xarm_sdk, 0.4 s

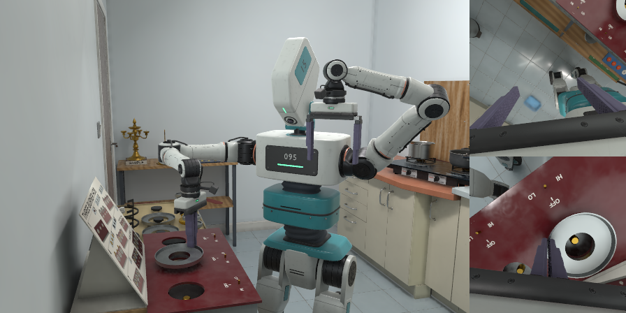R 438 -225 107, 0 0 -100, 100 10 0, 4. L 286 200 415, 0 1 -100, 0 -100 -1, 128. Base. Camera 1472 601 638, -83 -53 -18, -53 85 -1
right.set_servo_cartesian([438.1, -225.0, 107.5, -179.8, 0.0, 95.5])
right.set_gripper_position(26)
left.set_servo_cartesian([286.0, 200.0, 414.8, -179.6, -0.2, 0.1])
left.set_gripper_position(850)
base.move(0.0, 0.0, 0.0)

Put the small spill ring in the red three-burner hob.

right.set_servo_cartesian([438.4, -225.0, 86.4, -180.0, 0.1, 95.5])
right.set_gripper_position(0)
